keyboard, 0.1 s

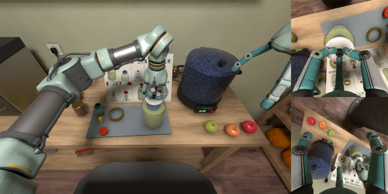R 314 213 252, 0 100 0, -100 0 -1, 142, tips 0 -82 147, 71 41 147, -71 41 147. L 39 400 387, 0 100 0, -94 0 -35, 18, tips 0 17 146, 14 -7 147, -15 -9 146. Base. Camera 620, 0 73 69, 100 0 0

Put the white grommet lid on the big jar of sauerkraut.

L> z3 thumb 0 1 0 index 1 -1 0 middle -1 -1 0
